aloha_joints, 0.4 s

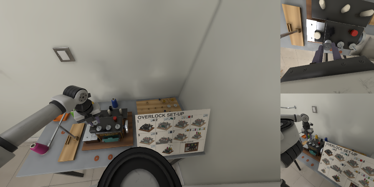R joints -107 103 91 129 81 81 132, 515 248 211, 0 0 -100, 45 -89 0, 28. Torso joints 664. Base. Camera 250 -1 716, 69 -1 -72, -1 -100 0
[-1.869, 1.796, 1.585, 2.259, 1.406, 1.418, 2.296, 0.25, 0.664, 0.000, 0.000, 0.000]

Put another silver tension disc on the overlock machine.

[-1.881, 1.780, 1.621, 2.296, 1.447, 1.396, 2.272, 0.01, 0.664, 0.000, 0.000, 0.000]
